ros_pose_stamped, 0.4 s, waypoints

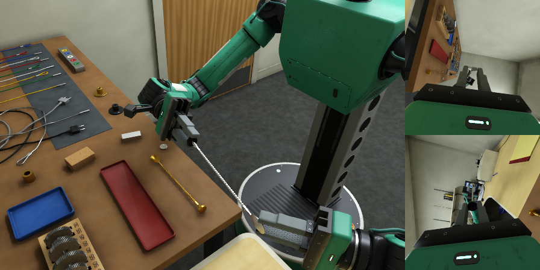R 626 32 209, 13 99 0, 37 -5 -93, 22. L 651 283 210, 55 -83 0, 1 1 100, 23. Camera 917 463 651, -46 -62 -64, -80 60 1
right_pose: {position: {x: 0.6263, y: 0.0321, z: 0.2094}, orientation: {x: -0.701, y: -0.090, z: -0.182, w: 0.684}}
right_gripper: {position: 0.0224}
left_pose: {position: {x: 0.6510, y: 0.2829, z: 0.2097}, orientation: {x: 0.676, y: 0.207, z: 0.199, w: 0.679}}
left_gripper: {position: 0.0227}

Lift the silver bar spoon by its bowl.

right_pose: {position: {x: 0.6261, y: 0.0322, z: 0.2097}, orientation: {x: -0.686, y: 0.174, z: 0.084, w: 0.701}}
right_gripper: {position: 0.0000}
left_pose: {position: {x: 0.6510, y: 0.2821, z: 0.2100}, orientation: {x: 0.675, y: 0.207, z: 0.199, w: 0.680}}
left_gripper: {position: 0.0003}
